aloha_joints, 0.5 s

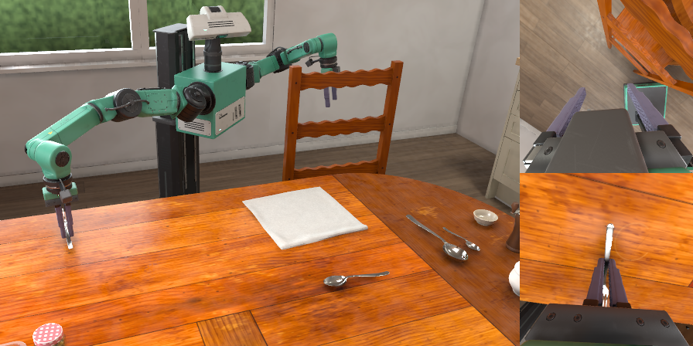R joints 50 118 -118 35 -24 76 -58, 1 -716 771, 1 1 -100, -63 -77 -1, 8. L joints 97 83 -68 124 99 -108 42, 403 329 917, 17 5 -99, 0 -100 -5, 80. Torso joints 574. Camera 937 -1568 1552, -36 82 -45, 91 42 4
[1.694, 1.440, -1.187, 2.164, 1.727, -1.884, 0.737, 1.00, 0.872, 2.060, -2.062, 0.619, -0.423, 1.320, -1.015, 0.10, 0.574]

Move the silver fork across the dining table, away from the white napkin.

[1.694, 1.440, -1.187, 2.165, 1.726, -1.885, 0.738, 1.00, 0.952, 2.004, -2.187, 0.528, -0.380, 1.327, -1.003, 0.00, 0.574]
